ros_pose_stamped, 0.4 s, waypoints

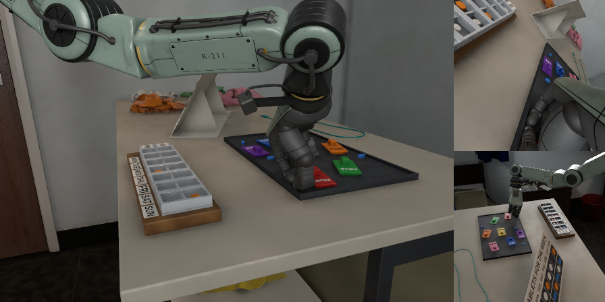R 675 -259 7, 20 -9 -97, 4 100 -9, 0, tips 22 41 129, 25 68 130, 8 52 82, -13 48 73. Base. Camera 448 -745 230, 20 94 -29, 98 -22 -3
pose: {position: {x: 0.6746, y: -0.2592, z: 0.0068}, orientation: {x: 0.018, y: 0.994, z: -0.045, w: 0.102}}
gripper: {position: 0.0002}
thumb: {thumb_x: 0.0219, thumb_y: 0.0406, thumb_z: 0.1289}
index: {index_x: 0.0245, index_y: 0.0677, index_z: 0.1302}
middle: {middle_x: 0.0081, middle_y: 0.0520, middle_z: 0.0819}
ring: {ring_x: -0.0132, ring_y: 0.0483, ring_z: 0.0728}
base: {forward: 0.0000, left: 0.0000, turn_left: 0.000}

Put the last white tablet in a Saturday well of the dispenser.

pose: {position: {x: 0.6747, y: -0.2593, z: 0.0157}, orientation: {x: 0.018, y: 0.994, z: -0.045, w: 0.102}}
gripper: {position: 0.0006}
thumb: {thumb_x: 0.0225, thumb_y: 0.0467, thumb_z: 0.1264}
index: {index_x: 0.0254, index_y: 0.0624, index_z: 0.1276}
middle: {middle_x: 0.0081, middle_y: 0.0531, middle_z: 0.0762}
ring: {ring_x: -0.0133, ring_y: 0.0501, ring_z: 0.0679}
base: {forward: 0.0000, left: 0.0000, turn_left: -0.001}
